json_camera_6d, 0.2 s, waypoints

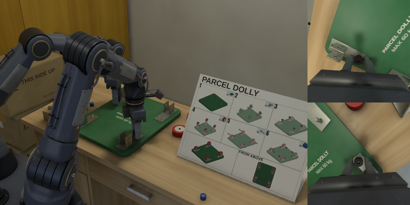R -62 107 1332, 2 87 50, 29 47 -83, 34. L -153 -15 1549, 1 87 50, -23 49 -84, 34. Base. Camera 1550, -2 -87 -50
{"right": {"position": [-0.062, 0.107, 1.332], "rotation": [0.957, -0.157, 0.243, 0.289, 0.473, -0.832], "gripper": 0.034}, "left": {"position": [-0.153, -0.015, 1.549], "rotation": [0.974, 0.100, -0.203, -0.226, 0.487, -0.844], "gripper": 0.034}, "base": [0.000, 0.000, 0.000]}

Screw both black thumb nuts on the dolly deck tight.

{"right": {"position": [-0.063, 0.107, 1.332], "rotation": [0.920, -0.206, 0.333, 0.392, 0.453, -0.801], "gripper": 0.022}, "left": {"position": [-0.154, -0.016, 1.549], "rotation": [0.993, 0.047, -0.109, -0.118, 0.495, -0.861], "gripper": 0.021}, "base": [0.000, 0.000, 0.000]}
